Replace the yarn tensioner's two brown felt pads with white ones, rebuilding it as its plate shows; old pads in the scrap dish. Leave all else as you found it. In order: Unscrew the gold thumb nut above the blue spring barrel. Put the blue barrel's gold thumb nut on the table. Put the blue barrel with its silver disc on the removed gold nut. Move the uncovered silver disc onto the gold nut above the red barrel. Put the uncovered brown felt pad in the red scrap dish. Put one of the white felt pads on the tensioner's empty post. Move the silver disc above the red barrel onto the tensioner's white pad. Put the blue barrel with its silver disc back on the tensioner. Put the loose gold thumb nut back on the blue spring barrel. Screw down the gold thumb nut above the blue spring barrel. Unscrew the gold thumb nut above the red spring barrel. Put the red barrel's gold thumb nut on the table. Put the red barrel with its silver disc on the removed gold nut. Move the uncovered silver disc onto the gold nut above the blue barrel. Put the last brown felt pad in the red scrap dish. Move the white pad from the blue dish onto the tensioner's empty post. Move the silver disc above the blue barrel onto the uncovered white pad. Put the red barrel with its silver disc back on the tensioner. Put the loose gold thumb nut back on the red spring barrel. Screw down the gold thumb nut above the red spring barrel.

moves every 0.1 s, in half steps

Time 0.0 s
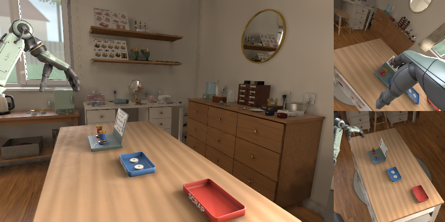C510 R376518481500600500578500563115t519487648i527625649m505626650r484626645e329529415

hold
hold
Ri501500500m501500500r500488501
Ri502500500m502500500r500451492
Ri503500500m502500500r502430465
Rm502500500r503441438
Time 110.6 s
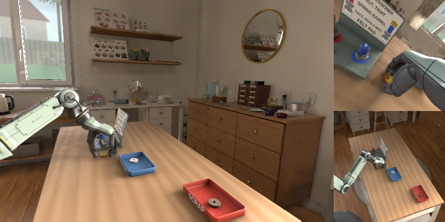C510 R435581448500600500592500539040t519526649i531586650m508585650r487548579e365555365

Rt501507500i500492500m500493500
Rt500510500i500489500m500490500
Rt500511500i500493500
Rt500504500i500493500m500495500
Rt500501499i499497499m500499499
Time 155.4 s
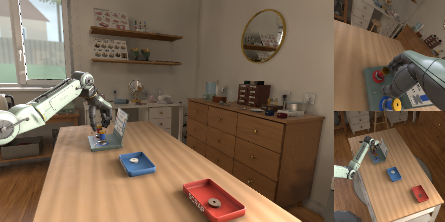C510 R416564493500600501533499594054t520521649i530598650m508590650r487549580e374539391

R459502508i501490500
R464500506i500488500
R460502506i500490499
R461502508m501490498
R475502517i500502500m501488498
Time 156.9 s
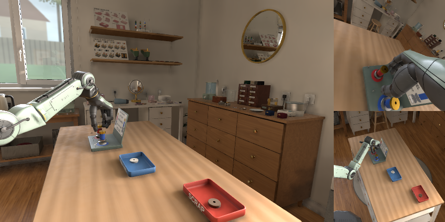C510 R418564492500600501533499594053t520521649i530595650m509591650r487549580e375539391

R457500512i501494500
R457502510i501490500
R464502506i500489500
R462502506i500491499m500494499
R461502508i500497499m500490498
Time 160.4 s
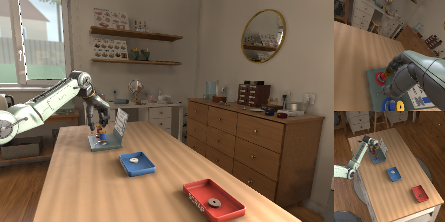C510 R414564494500600501532499595054t520521649i531598650m508592650r487549580e373540392

R494502496i500488499
Ri499487499m500497500
Ri498487499
R498502506i497486498m500496500
R501502522i497486498
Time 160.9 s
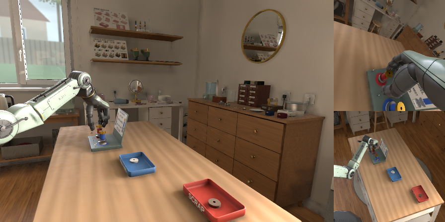C510 R413564494500600501532499595053t520521649i532594650m508593650r487549580e373539393

R502500526i498488498m501496499
R505496520i499493499m500499500
R505496512500522500500i499500500m500501500
R502498504500552500500i501507501m500502500
R498500500500568500500i501509502
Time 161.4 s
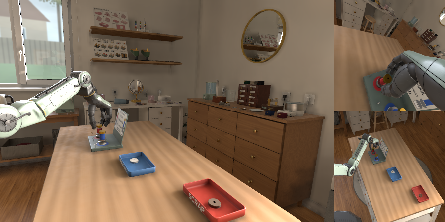C510 R415564499499600500549501587046t520521649i530583649m508590650r487549580e372536397

R498500500500572498500i501507501
R500498502500574498500
R500500502500574500500
R500500500498574500500
R498498500498576498500
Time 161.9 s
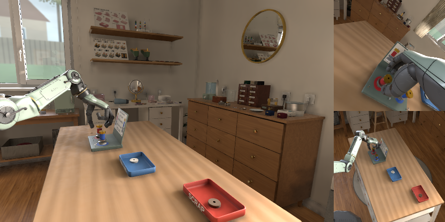C510 R415564499499600500593501536050t520521649i531590650m508591650r487549580e365531405

R498498502498576498500
R500498500498566498500
R500498500498556498500
R500498500500552500500
R500498500500534500500
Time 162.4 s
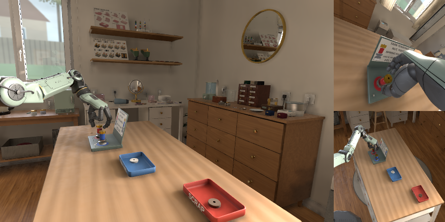C510 R414564499500600500597500475050t520521649i531590650m508591650r487549580e364514419

R500498500498514500500
hold
hold
Rt500502500
Rt500506500i500496500m500496500
Rt500509500i500493500m500493500
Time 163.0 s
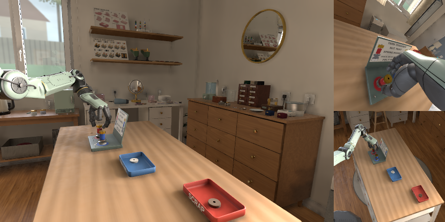C510 R414564499500600499595500469049t520522649i531590650m508591650r487549580e365511421

Rt500511500i500490500m500490500
Rt500511500i500489500m500489500
Rt500511500i500489500m500489500
Rt500500499i500501500m500501500
R500500498t500503498i500502499m500502499r500500498
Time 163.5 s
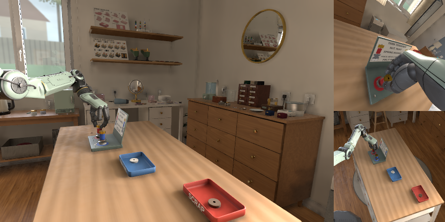C510 R414563499500600500595500469023t520534650i531576650m508577650r487549580e365511421

Rt501507497i499501499m500500498r500500496
Ri499498499
R500498500500498500500t500509498i500497499m500496499r500500496
R502498500502484500500r500500497
R502498500502464500500i500497500r500500497
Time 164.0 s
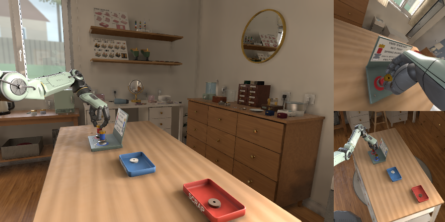C510 R414564500500600500596500472022t520536648i530577649m508578649r487549575e364514420

R502498498500452500500r500500497
R502498498500444500500r500501497
R502500498500434500500t501508498m500496499r500501497
R502500498500428500500t501509498i499497499r500501497
R502500498502426500500
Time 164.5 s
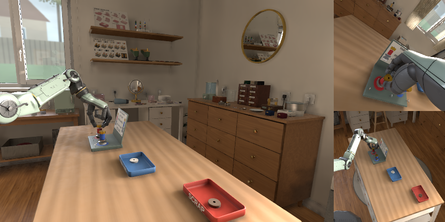C510 R414563499500600499595500531022t520536648i530576649m508577649r487550570e365530406

R502500500502424500500r500501498
R502500500502424500500
R502500500502426502500
R502498500502426502500
R502498500502426500500
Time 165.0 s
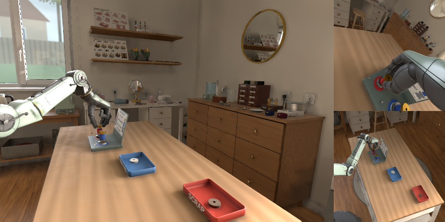C510 R414564499500600499552500586022t520536648i530576649m508577649r487551568e371536397

R502500502502428500500
R502500502500428502500
R502498502500428502500
R502498502500426502500
R502498502500428502500
